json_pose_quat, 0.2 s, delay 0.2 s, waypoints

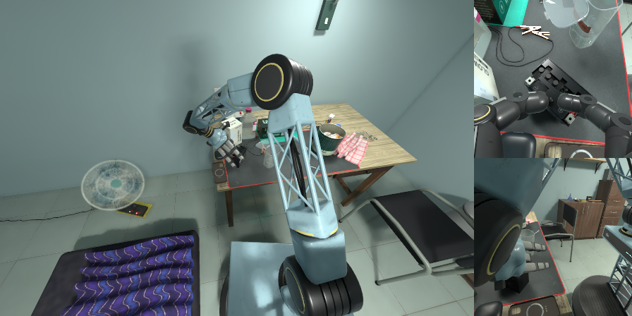R 668 244 861, 16 -66 -73, -96 -28 4, 11, tips 0 -18 158, 30 125 157, 0 16 160, -30 125 157. Base. Head 2 48. Camera 19 206 1497, 67 2 -74, 3 -100 0
{"arm": {"position": [0.668, 0.244, 0.861], "rotation": [0.235, 0.747, -0.553, 0.284], "gripper": 0.011, "thumb": [0.000, -0.018, 0.158], "index": [0.030, 0.125, 0.157], "middle": [0.000, 0.016, 0.160], "ring": [-0.030, 0.125, 0.157]}, "base": [0.000, 0.000, 0.000], "head": [0.034, 0.839]}

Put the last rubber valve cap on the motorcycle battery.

{"arm": {"position": [0.669, 0.242, 0.861], "rotation": [0.101, 0.793, -0.591, 0.107], "thumb": [0.000, -0.019, 0.158], "index": [0.030, 0.123, 0.158], "ring": [-0.030, 0.123, 0.158]}, "head": [0.035, 0.839]}
